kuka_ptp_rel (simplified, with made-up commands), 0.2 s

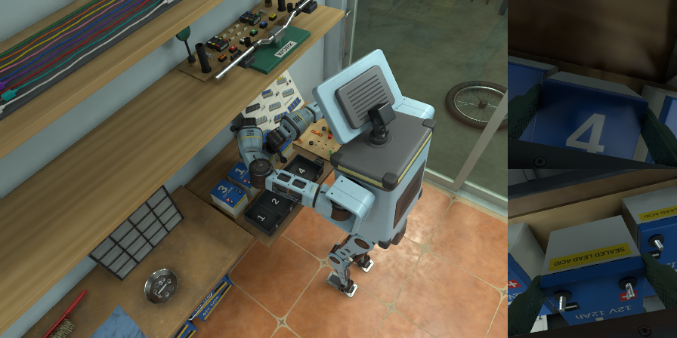R joints 95 -8 -90 72 67 -85 79, 491 122 152, 37 1 -93, -3 100 0, 99. L joints 101 17 -98 62 88 -78 -132, 612 125 150, 20 1 -98, 2 -100 0, 99. Torso joints 519. Base. Camera -284 856 1474, 47 -39 -79, -76 -64 -14

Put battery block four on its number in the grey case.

R: PTP_REL {A1 2.27, A2 0.16, A3 2.35, A4 0.66, A5 1.59, A6 -2.63, A7 -0.47}
R: GRIP(88.9)
L: PTP_REL {A1 2.18, A2 0.09, A3 1.50, A4 0.23, A5 0.87, A6 -2.83, A7 -0.21}
L: GRIP(89.0)
